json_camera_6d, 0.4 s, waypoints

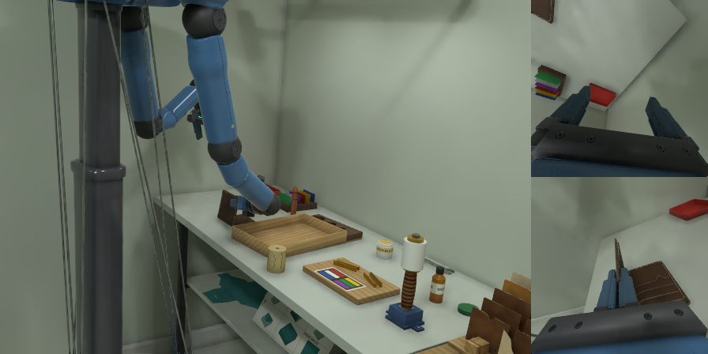R -109 95 2055, -55 3 83, 83 10 55, 7. L -229 -155 2295, 10 85 52, -78 -25 57, 94. Base. Camera 1464, 6 -97 -24
{"right": {"position": [-0.109, 0.095, 2.055], "rotation": [0.072, -0.994, 0.080, 0.831, 0.104, 0.546], "gripper": 0.007}, "left": {"position": [-0.229, -0.155, 2.295], "rotation": [-0.614, 0.464, -0.639, -0.783, -0.252, 0.569], "gripper": 0.094}, "base": [0.000, 0.000, 0.000]}

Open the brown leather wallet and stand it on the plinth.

{"right": {"position": [-0.139, 0.093, 2.040], "rotation": [-0.310, -0.946, -0.092, 0.837, -0.317, 0.446], "gripper": 0.001}, "left": {"position": [-0.229, -0.155, 2.295], "rotation": [-0.614, 0.464, -0.639, -0.783, -0.251, 0.569], "gripper": 0.094}, "base": [0.000, 0.000, 0.000]}
